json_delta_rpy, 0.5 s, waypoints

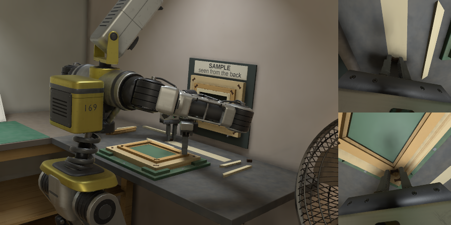R 359 -100 917, 1 0 -100, 70 71 0, 26. L 555 174 878, 0 0 -100, -96 29 0, 19. Base. Camera -720 -1091 1339, 69 70 -19, 72 -69 7

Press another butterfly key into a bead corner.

{"right": {"position": {"x": -0.3, "y": 0.7, "z": 8.7}, "grip": 0.08}, "left": {"position": {"x": -0.1, "y": -0.2, "z": 0.0}, "grip": 0.00}, "base": {"forward": -0.1, "left": 0.0, "turn_left": 0.0}}
